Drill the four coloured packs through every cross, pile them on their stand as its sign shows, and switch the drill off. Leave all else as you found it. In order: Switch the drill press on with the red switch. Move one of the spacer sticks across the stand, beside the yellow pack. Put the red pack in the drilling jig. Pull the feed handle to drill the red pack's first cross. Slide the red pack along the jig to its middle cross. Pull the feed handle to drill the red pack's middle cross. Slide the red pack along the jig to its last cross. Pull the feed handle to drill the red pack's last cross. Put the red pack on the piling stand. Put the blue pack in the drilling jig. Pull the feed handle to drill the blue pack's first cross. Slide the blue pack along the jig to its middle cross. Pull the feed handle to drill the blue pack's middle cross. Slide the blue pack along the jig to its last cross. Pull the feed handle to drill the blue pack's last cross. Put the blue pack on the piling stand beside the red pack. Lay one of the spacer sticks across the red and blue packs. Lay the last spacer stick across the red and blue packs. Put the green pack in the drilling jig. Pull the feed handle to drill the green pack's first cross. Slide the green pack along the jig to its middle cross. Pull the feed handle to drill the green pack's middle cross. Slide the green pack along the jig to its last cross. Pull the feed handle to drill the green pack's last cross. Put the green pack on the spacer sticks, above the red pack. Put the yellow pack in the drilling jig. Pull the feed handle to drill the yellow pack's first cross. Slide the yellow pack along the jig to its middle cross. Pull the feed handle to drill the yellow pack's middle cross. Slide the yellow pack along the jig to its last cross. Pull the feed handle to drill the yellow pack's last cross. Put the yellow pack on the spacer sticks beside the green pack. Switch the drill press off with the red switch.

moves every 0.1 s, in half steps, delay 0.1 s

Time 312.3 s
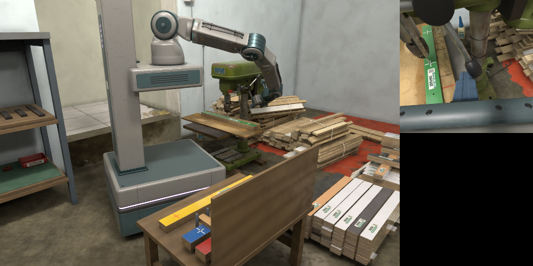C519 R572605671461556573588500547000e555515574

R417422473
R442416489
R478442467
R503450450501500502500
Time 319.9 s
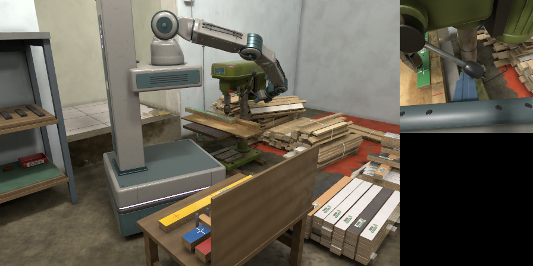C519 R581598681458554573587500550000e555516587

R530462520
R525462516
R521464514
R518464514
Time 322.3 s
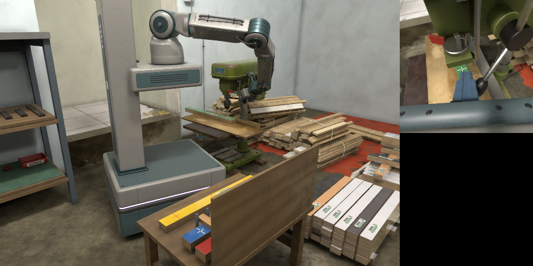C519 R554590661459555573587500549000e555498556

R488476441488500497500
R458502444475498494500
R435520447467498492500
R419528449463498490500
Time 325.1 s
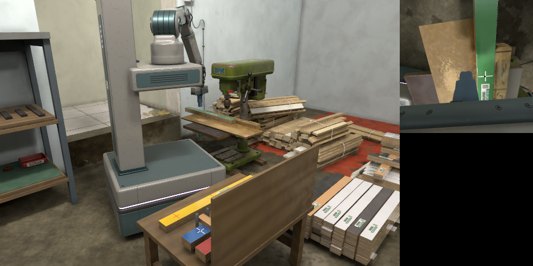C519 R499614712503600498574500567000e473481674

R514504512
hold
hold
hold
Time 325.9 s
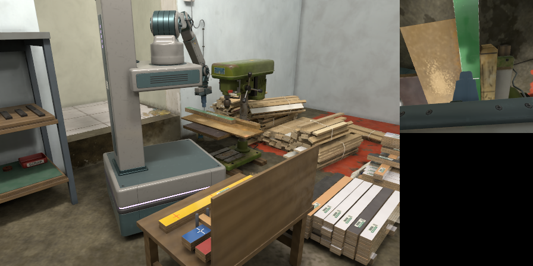C519 R504615716503600496575500567000e474487674

hold
hold
hold
R500500500500500500540
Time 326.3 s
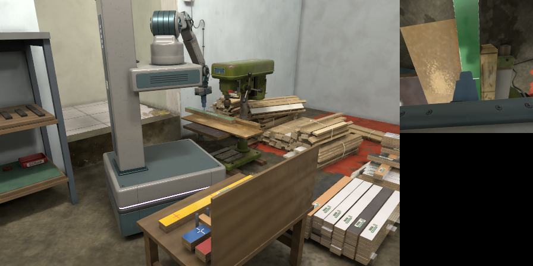C519 R504615716503600496575500567000e474487674

R500500500500500500540
R500500500500500500534
hold
R502504499
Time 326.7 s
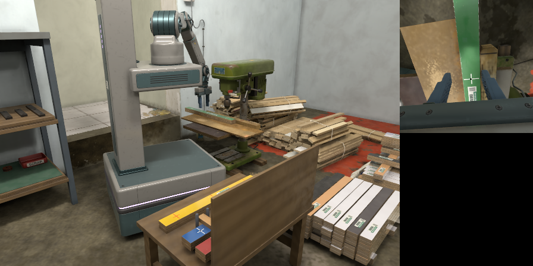C519 R504615716503600496575500567053e474487674

R509520498
R515536496
R515542496500502500500
R513534498
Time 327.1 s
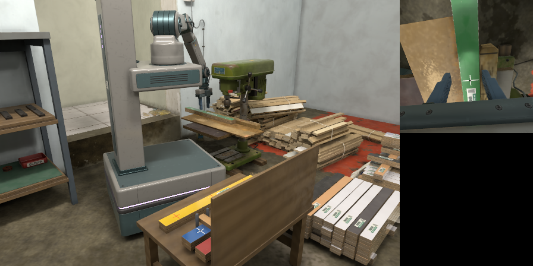C519 R505619716503600496575500567053e476490674

R507526500
R500520497
R492510493
R485504486
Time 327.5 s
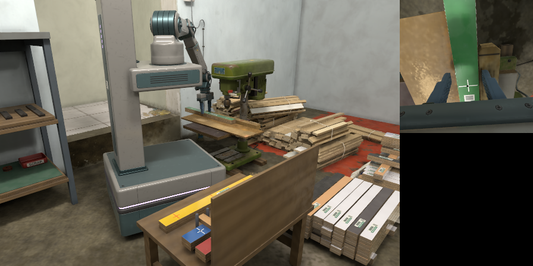C519 R507625716503600496575500566053e477496674

R478502481
R476504478
R485510486
R495518494
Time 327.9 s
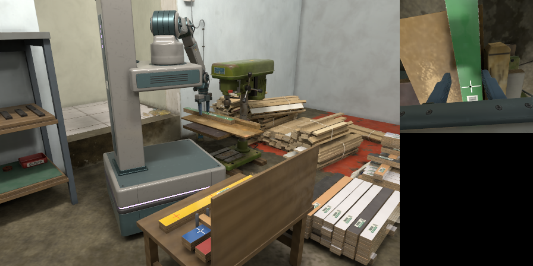C519 R504626713504600497575499566053e476494674

R500520500
R500518500
R500510500
hold
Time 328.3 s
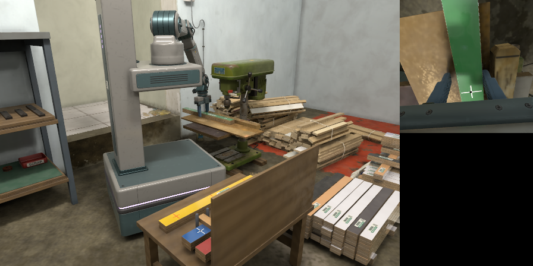C519 R503630712503600496575500566053e476498674

R500500500
hold
hold
hold
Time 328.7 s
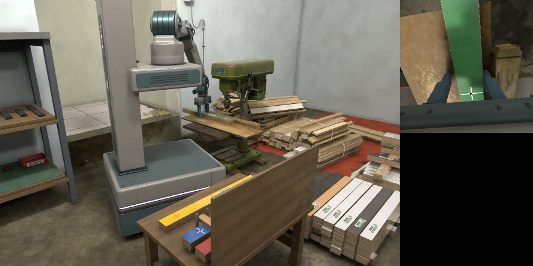C519 R503630712503600496575500566053e476498674

hold
hold
hold
hold
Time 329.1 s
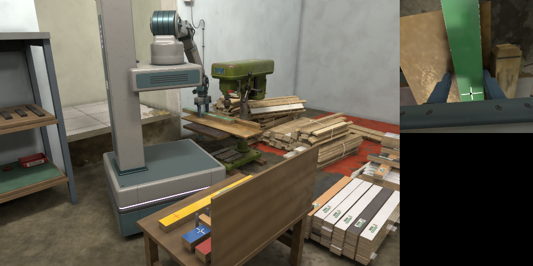C519 R503630712503600496575500566053e476498674

hold
hold
R500500500500500500460
R500500500500500500460
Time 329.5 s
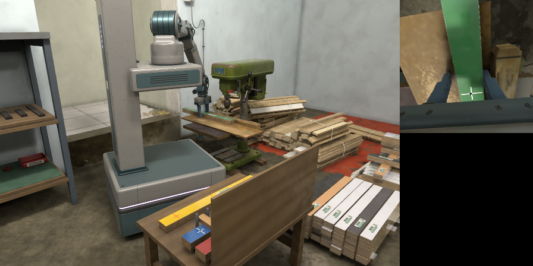C519 R503630712503600496575500566053e476498674

R500500500500500500460
R500500500500500500490
R490494490500500500490
R466484465502500499490
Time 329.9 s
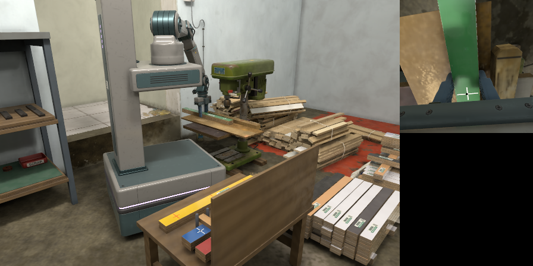C519 R503630712503600496575501566040e476498674

R447472440
R443464415
R453466408497500500500
R467474410
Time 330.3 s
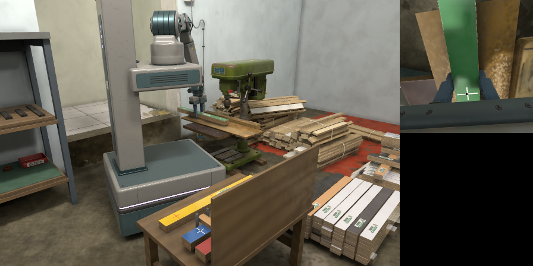C519 R494626701504600497575499566040e473486674

R481482429
R493490460
R499496488
hold
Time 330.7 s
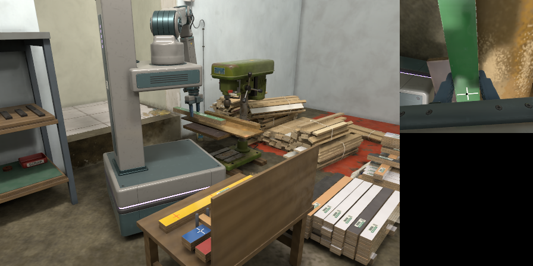C519 R489622687504600496575500566040e475478673

hold
hold
hold
hold
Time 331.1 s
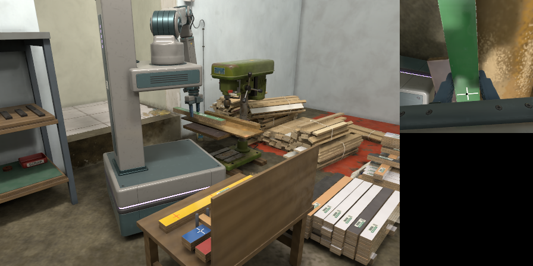C519 R489622687504600496575500566040e475478673

hold
hold
hold
hold
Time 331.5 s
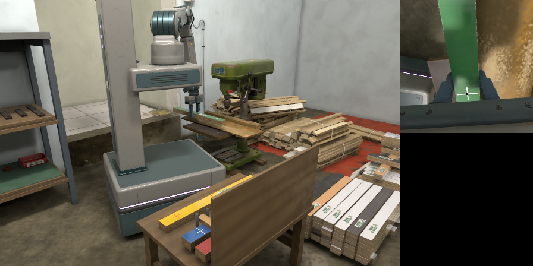C519 R489622687504600496575500566040e475478673

hold
R500490460
R503484420500502500500
R519480396500504500500
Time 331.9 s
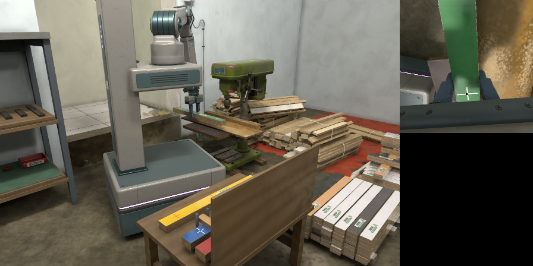C519 R489622684504600496575500567040e477477673

R536482398498508501500
R554484402498510501500e611486461
R565486406500510500500e615490453
R573486407499510498500e610490447
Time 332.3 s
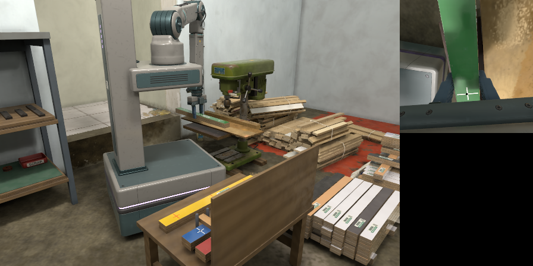C519 R495619664503600496578500563040e495472667

R573486410497512500500e599492443
R573486410497512500500e595490436
R571488411500510500500e591494429
R569486408500512500500
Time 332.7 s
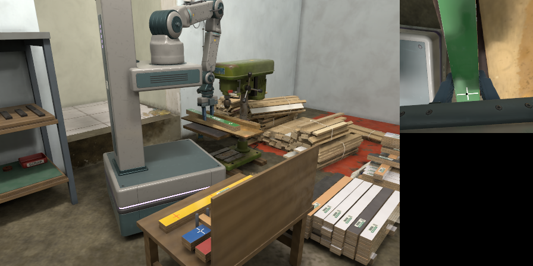C519 R512616643503600495582500557040e523470651

R565488406499514498500
R559488403499516498500
R553488397499516498500
R548488394498518501500
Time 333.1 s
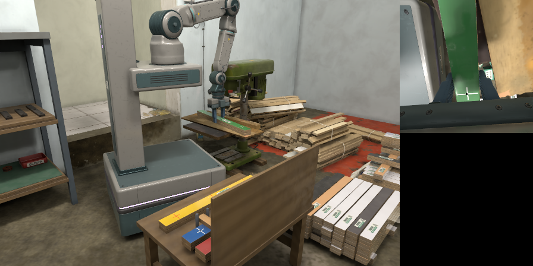C519 R524614626503600496587500550040e535469638

R541490391498520501500
R533492390499522498500
R526492388499524498500e547498382
R517492387500524500500e540496374
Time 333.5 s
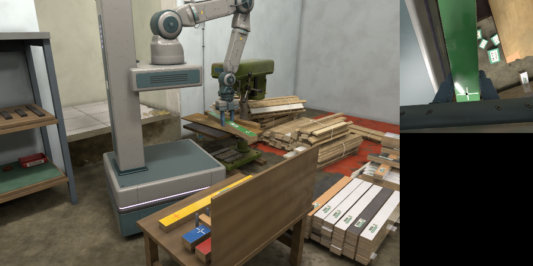C519 R532612604502600495593500537040e548468616

R515492386500526500500e530494374
R505494386499526498500
R498494384497528500500
R491496384498528501500
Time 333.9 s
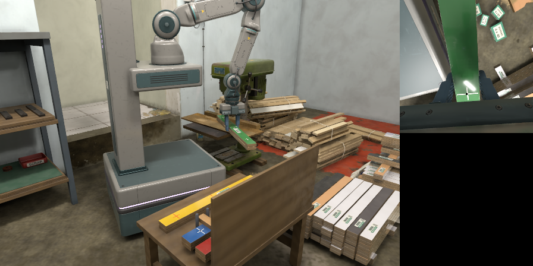C519 R535611577501600495598500517040e555468584

R489496386500528500500
R487496387500528500500
R486496385497530500500
R486496385497530500500
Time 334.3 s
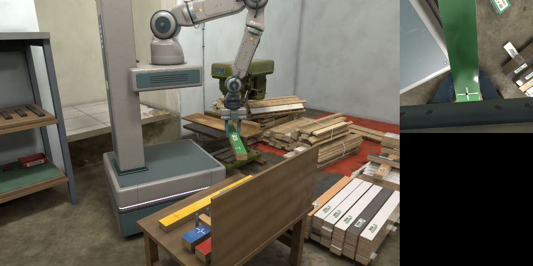C519 R533611557500600495600500499040e554467564

R487496387500530500500e454492377
R486496385500528500500e444490377
R486496385498528501500
R487496387497530500500
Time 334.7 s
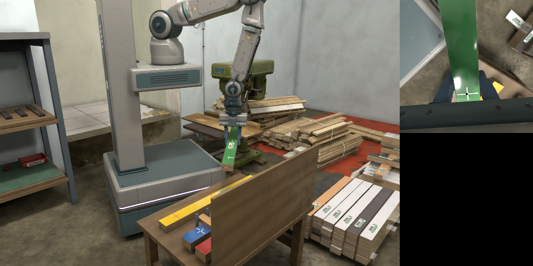C519 R530611533499600495598500478040e545466538

R487496387499530498500
R486496385500528500500
R486496385498528501500
R489496386497528500500
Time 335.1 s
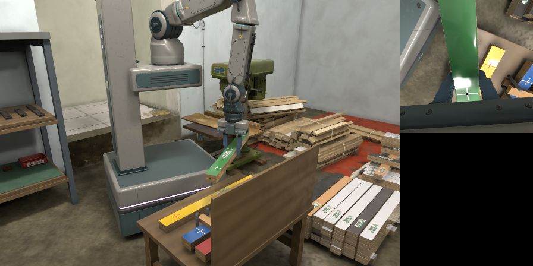C519 R527611510498600496591500458040e531465519

R490498387499528498500
R499500386499526498500
R507502387496524498500
R519504388496522498500
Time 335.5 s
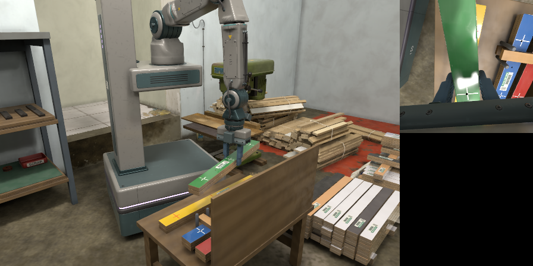C519 R525611486497600496581500441040e517467505

R527508390495518496500
R538510391495514496500
R543512395494512495500
R546512398494512495500e494566485
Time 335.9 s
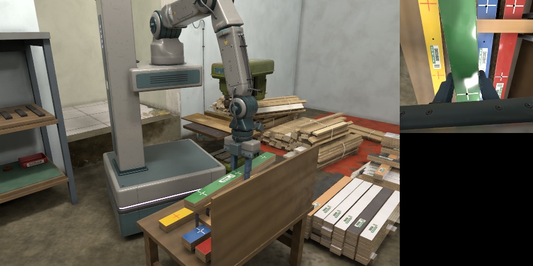C519 R531613463499600494572497431040e510475498

R545516406494510495500
R534532432495508496500
R518548461496504498500
R509552486
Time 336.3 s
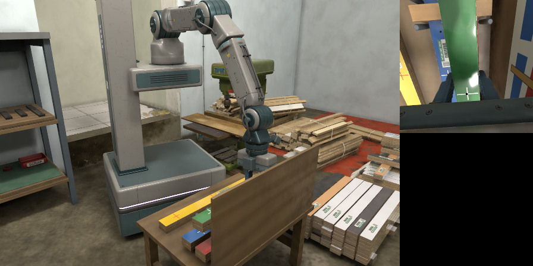C519 R539617445501600491566492426040e508490496

R504542495
R503522500
R500506500
hold
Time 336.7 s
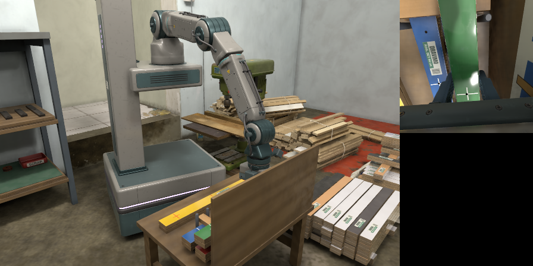C519 R540626442501599490566492425040e508501496

hold
hold
hold
hold
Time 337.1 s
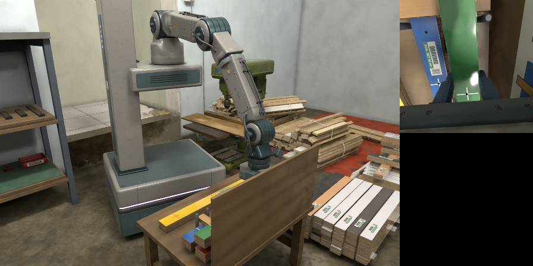C519 R540626442502599490566491425040e508501496

hold
hold
hold
hold
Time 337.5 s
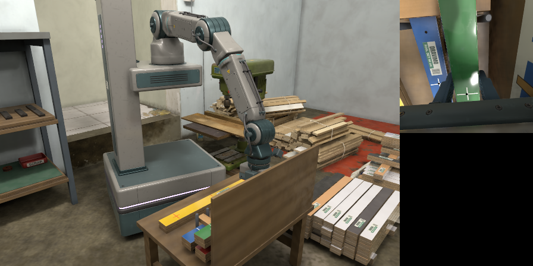C519 R540626442502599490566491425040e508501496

hold
hold
hold
R500498500
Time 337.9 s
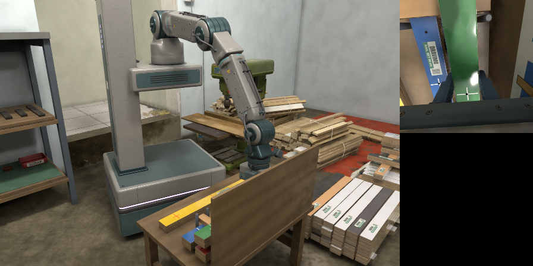C519 R540626442502599490566491425040e508501496

hold
hold
hold
R500498500
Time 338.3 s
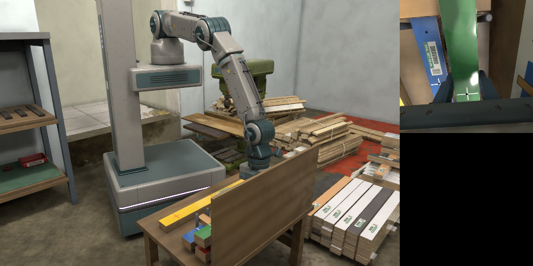C519 R540626443502599490566491425040e508501496

hold
hold
hold
R500500500500500500510
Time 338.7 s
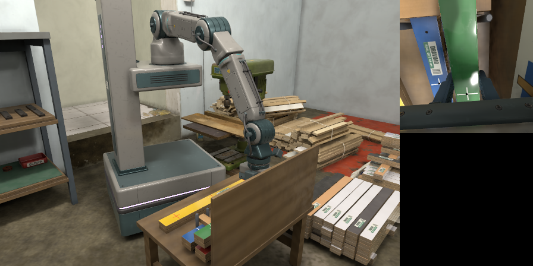C519 R540626443501599490566491425040e508501496

R500500500500500500506
R500498500
R500474500
R498442501
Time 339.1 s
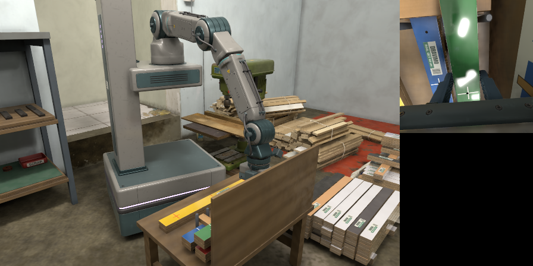C519 R540626443501599490566492425046e508501496

R490432510
R475446524503500500500
R454476542506502501500
R438500557507502500500
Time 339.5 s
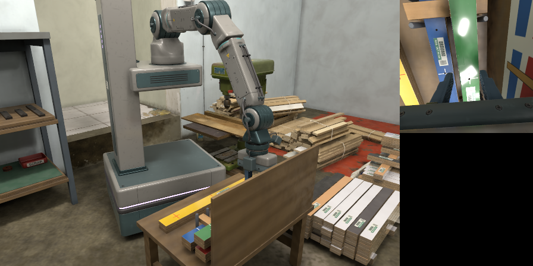C519 R538614445502600490566492425046e507487495

R426516568508500501500
R423518568507500502500
R425518569507500502500
R426518568507502502500
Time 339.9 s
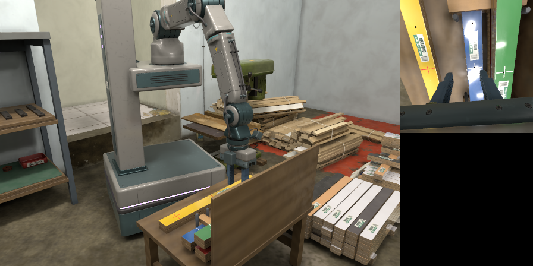C519 R524616458501600495566496425046e502479494

R431516562507502500500
R443514551506500501500
R464508532
R486504515
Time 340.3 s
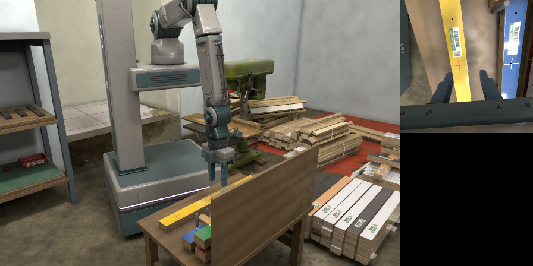C519 R509619471500600499565499424046e497476492

hold
hold
hold
hold
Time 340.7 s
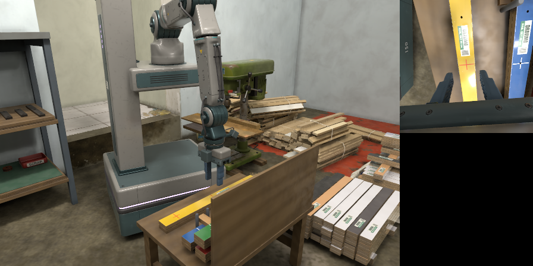C519 R508620472500600500565500424046e497476492

hold
hold
hold
hold
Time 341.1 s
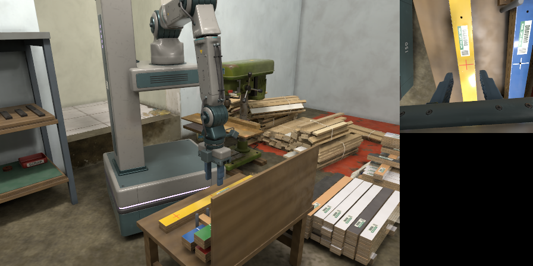C519 R508620472500600500565500424046e497476492

hold
hold
R489528488500500500512
R478556481
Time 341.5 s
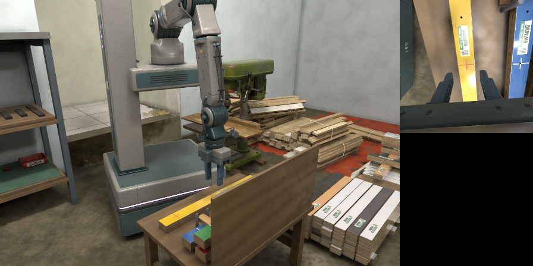C519 R508620472500600500565500424046e497476492

R477574482
R486570488500498500500
R492564493
R498552497
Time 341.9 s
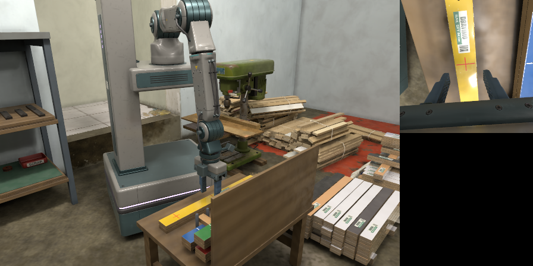C519 R504633469500600500566500425058e493490489

R500530500
hold
R500500500
hold
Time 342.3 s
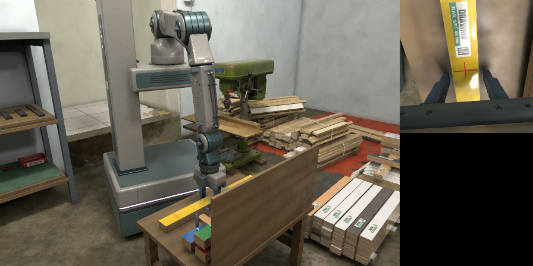C519 R504640468500600500566500425058e493497489

hold
hold
hold
hold
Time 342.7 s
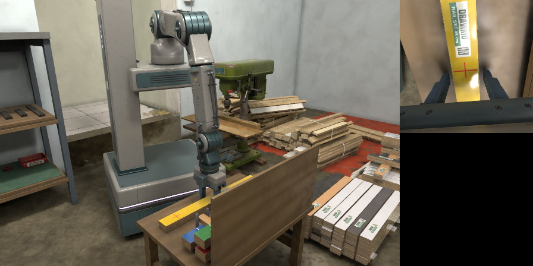C519 R504640468500600500566500425058e493497489

hold
hold
hold
hold
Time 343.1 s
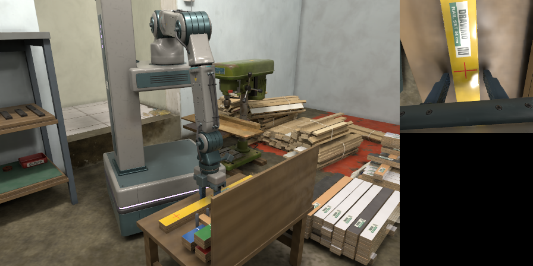C519 R504640468500600500566500425058e493497489

R500500500500500500460
R500500500500500500460
R500500500500500500461
hold
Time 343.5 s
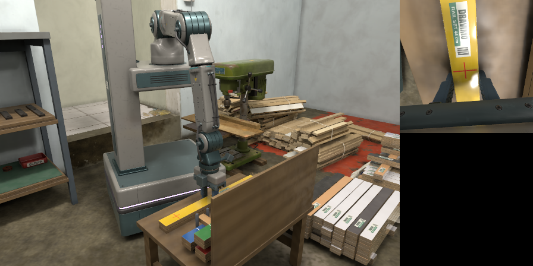C519 R504640468500600500566500425039e493497489

R500492500
R500456500
R505418506
R516402525500494500500
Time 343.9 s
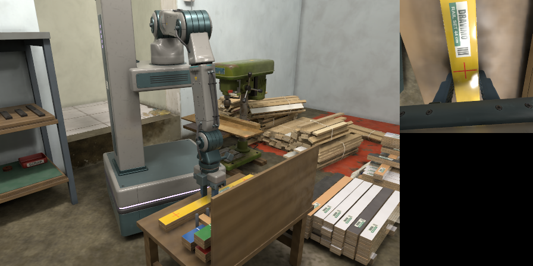C519 R504637469499600500566500425040e493494489

R529414551502488499500
R541436574502480499500
R550456590502478499500
R556470598500476500500
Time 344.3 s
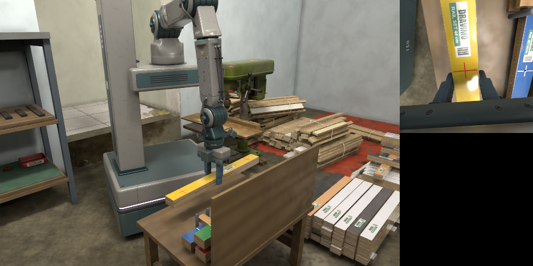C519 R509620478500600500572500430040e499475493

R555472599500476500500
R553472600501476502500
R552472599503476500500
R553474600502474499500
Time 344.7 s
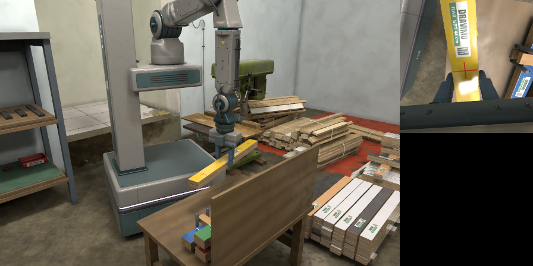C519 R522613501499600499584500445040e521467509

R550478603502472499500
R545482606500472500500
R541484607500470500500
R537486610500468500500e559490591
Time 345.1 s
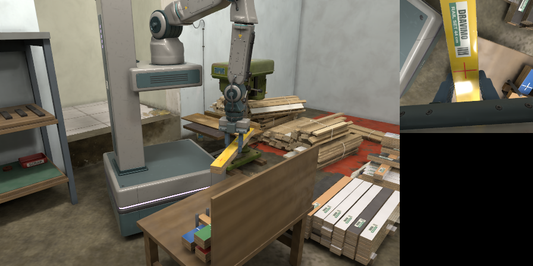C519 R531610519500600500592500460040e533463522

R536490611502466499500e553494593
R531494612503466500500e550498600
R527498612503464500500e546502608
R523502613500462500500e541506614
